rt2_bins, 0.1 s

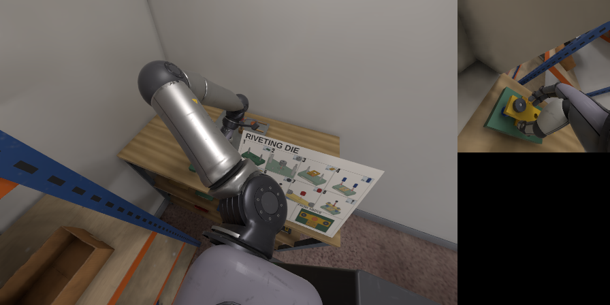R 237 -398 126, 0 0 -100, 32 95 0, 39, tips 12 13 104, 20 65 105, 6 65 106, -8 34 55. Base. Head -67 55. Camera 78 -68 649, 22 -52 -82, -92 -39 0

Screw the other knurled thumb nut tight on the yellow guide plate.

0 130 121 129 126 128 114 130 128 128 128 128 128 128 128 128 128 128 128 128 128 128 128 128 128
